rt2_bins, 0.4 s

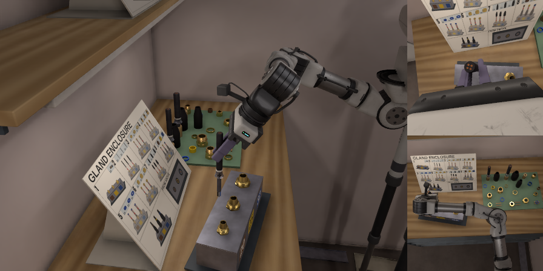R 708 432 258, 57 8 -82, 14 -99 1, 15. Base. Camera 563 1127 708, 22 -84 -49, -97 -24 -1

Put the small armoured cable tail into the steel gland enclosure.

0 105 179 121 129 128 132 255 128 128 128
